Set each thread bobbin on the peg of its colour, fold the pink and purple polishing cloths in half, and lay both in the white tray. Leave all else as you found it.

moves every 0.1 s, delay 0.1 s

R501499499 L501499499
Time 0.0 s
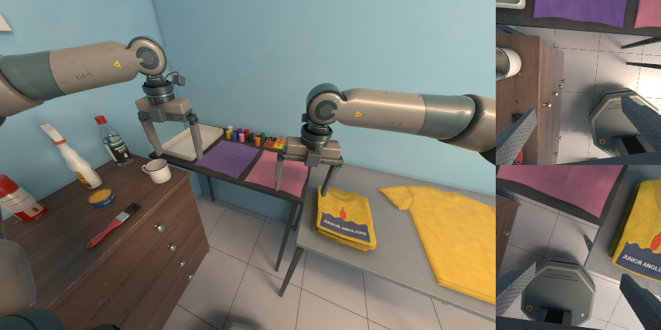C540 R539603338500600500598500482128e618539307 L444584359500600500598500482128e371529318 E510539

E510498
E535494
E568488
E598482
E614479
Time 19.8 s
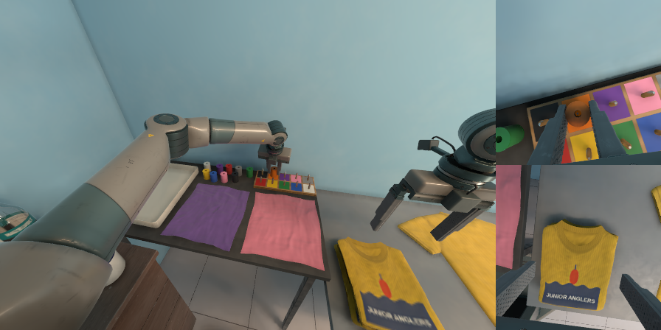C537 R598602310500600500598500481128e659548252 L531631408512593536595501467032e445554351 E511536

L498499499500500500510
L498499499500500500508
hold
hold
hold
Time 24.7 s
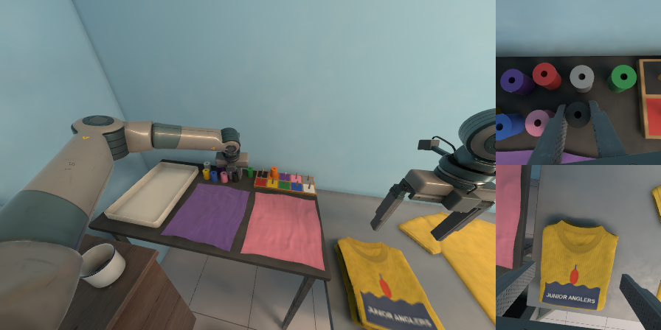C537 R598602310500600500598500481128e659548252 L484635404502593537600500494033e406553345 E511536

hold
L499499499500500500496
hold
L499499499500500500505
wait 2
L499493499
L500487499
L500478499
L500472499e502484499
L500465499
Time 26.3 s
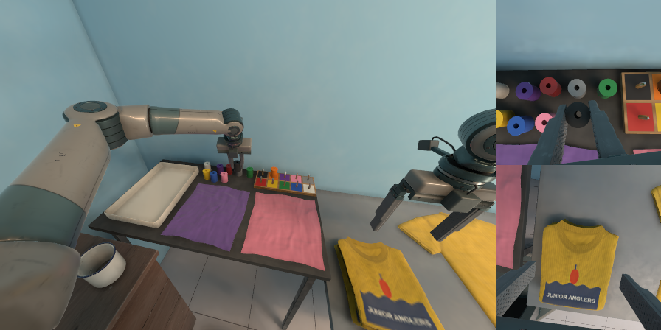C537 R598602310500600500598500481128e659549252 L488618404502593537600500493032e408545345 E511536

L545494509501507500500
L548498509501508499500
L548499509501508499500
L545500509501507499500
L538504508501506500500
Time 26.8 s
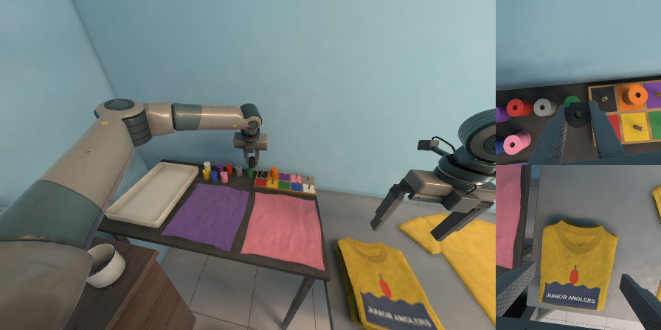C537 R598602310500600500598500481128e659549252 L506616408506593537599500483032e422544348 E511536

L530508506
L522511504
L514512502
L508509501
L503505500
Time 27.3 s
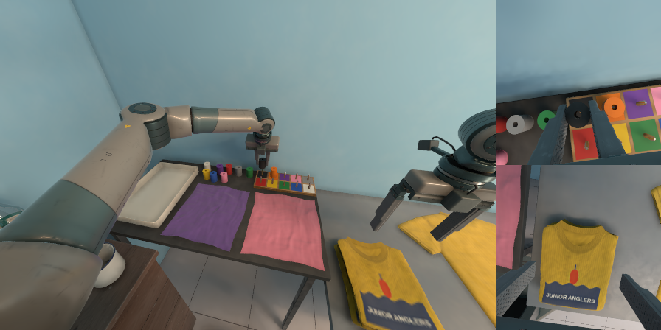C537 R598602310500600500598500481128e659548252 L517620410507592537598501479032e434547350 E511536

hold
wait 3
L499500499
L498501499
L498502499
L498503499
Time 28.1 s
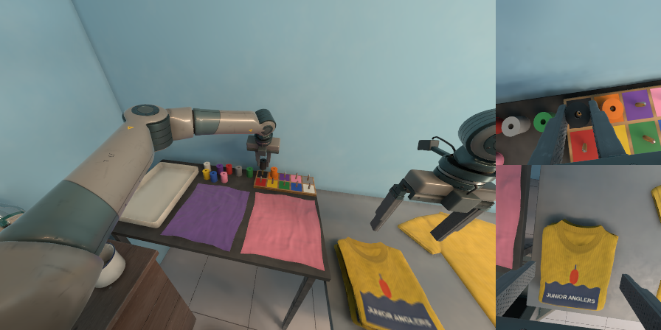C537 R598602310500600500598500481128e659548252 L517621411508592537598500479032e435548350 E511536

L499504499
L499505499
L499506499
L499506499
L499506499
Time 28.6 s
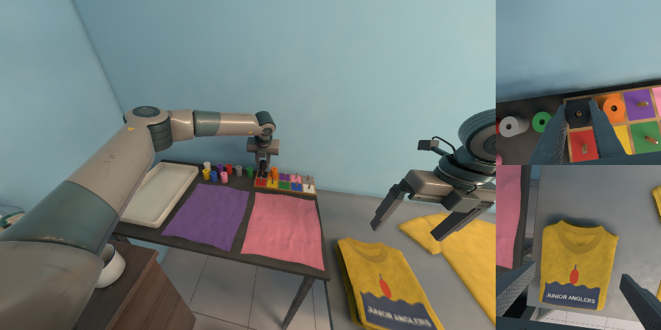C537 R598602310500600500598500481128e659548252 L517623410507592537598500479032e435549350 E511536

L499506499
L499507499
L499506499
L499506499
L499506499
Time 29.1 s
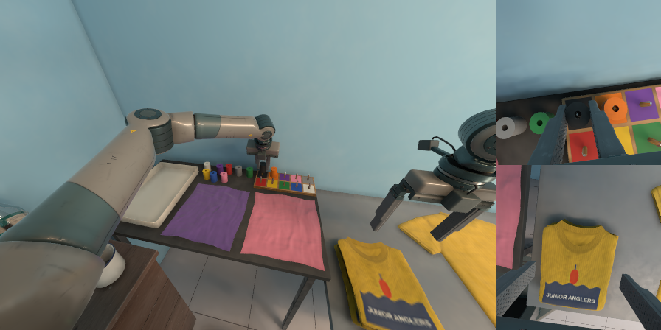C537 R598602310500600500598500481128e659548252 L517626411507592538598501479032e435551350 E511536

L499506499
L498506498
L498506498
L498506498
L499506498
